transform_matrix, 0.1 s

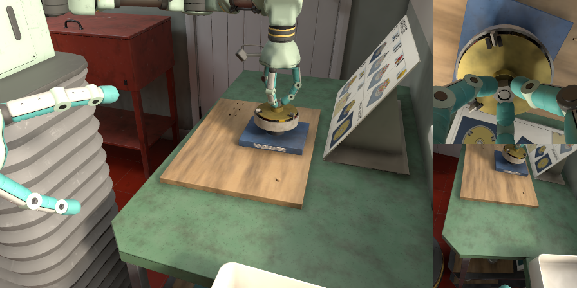R 422 -198 1115, 19 88 -45, 94 -29 -18, 142, tips 0 -82 147, 71 41 147, -71 41 147. L 563 345 945, 0 -1 -100, -77 64 0, 16, tips 0 15 146, 13 -8 147, -15 -8 147. Base. Camera 719 -473 1323, -31 79 -52, 94 35 -3
right matrix: 0.284 0.941 0.185 0.422 0.388 -0.289 0.875 -0.198 0.877 -0.177 -0.447 1.115; gripper: 0.142; thumb: 0.000 -0.082 0.147; index: 0.071 0.041 0.147; middle: -0.071 0.041 0.147
left matrix: -0.642 -0.766 0.001 0.563 -0.766 0.642 -0.006 0.345 0.003 -0.005 -1.000 0.945; gripper: 0.016; thumb: 0.000 0.015 0.146; index: 0.013 -0.008 0.147; middle: -0.015 -0.008 0.147
base: 0.000 0.000 0.000

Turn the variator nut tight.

right matrix: 0.286 0.940 0.184 0.422 0.388 -0.289 0.875 -0.198 0.876 -0.179 -0.448 1.115
left matrix: -0.954 -0.301 0.005 0.564 -0.301 0.954 -0.009 0.345 -0.002 -0.010 -1.000 0.946; gripper: 0.000; thumb: 0.000 0.006 0.141; index: -0.001 0.001 0.139; middle: 0.000 -0.001 0.139
